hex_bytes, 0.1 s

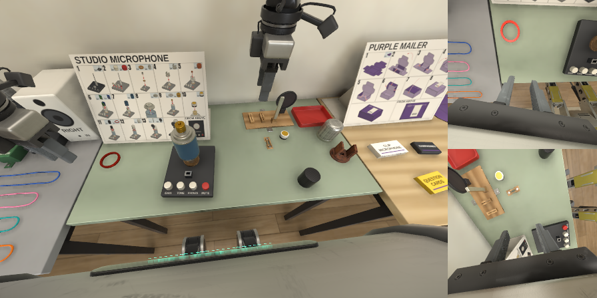R 98 221 343, -1 100 0, -7 0 -100, 54. L -369 285 180, 0 100 0, 99 0 -15, 32. Base. Head -6 55. Camera 476, 0 82 57, 100 0 0

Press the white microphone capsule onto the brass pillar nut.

8E67BD8D37FF7FA6FA82D800800800800800800B4E800800800800800
